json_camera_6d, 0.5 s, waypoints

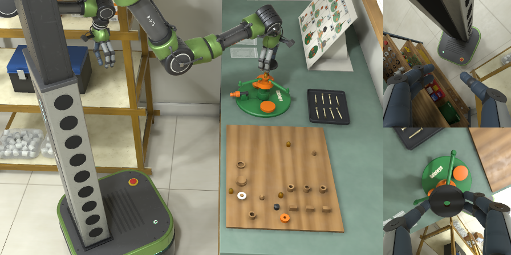R 288 -242 1818, 0 72 69, -48 61 -63, 59, tips 0 -39 145, 12 38 146, -12 38 147. L -347 -259 1946, 10 93 35, -63 -22 75, 49, tips 0 34 146, 12 -32 146, -12 -33 147. Base. Camera 2118, -1 -72 -69
{"right": {"position": [0.288, -0.242, 1.818], "rotation": [0.879, 0.328, -0.346, -0.477, 0.612, -0.630], "gripper": 0.059, "thumb": [0.000, -0.039, 0.145], "index": [0.012, 0.038, 0.146], "middle": [-0.012, 0.038, 0.147]}, "left": {"position": [-0.347, -0.259, 1.946], "rotation": [-0.773, 0.297, -0.560, -0.626, -0.218, 0.748], "gripper": 0.049, "thumb": [0.000, 0.034, 0.146], "index": [0.012, -0.032, 0.146], "middle": [-0.012, -0.033, 0.147]}, "base": [0.000, 0.000, 0.000]}

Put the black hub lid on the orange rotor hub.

{"right": {"position": [0.285, -0.247, 1.821], "rotation": [0.879, 0.324, -0.350, -0.477, 0.610, -0.633], "gripper": 0.045, "thumb": [0.000, -0.025, 0.143], "index": [0.012, 0.026, 0.145], "middle": [-0.012, 0.025, 0.145]}, "left": {"position": [-0.350, -0.261, 1.951], "rotation": [-0.774, 0.295, -0.560, -0.625, -0.213, 0.751], "gripper": 0.050, "thumb": [0.000, 0.034, 0.146], "index": [0.012, -0.033, 0.146], "middle": [-0.012, -0.033, 0.147]}, "base": [0.000, 0.002, 0.001]}
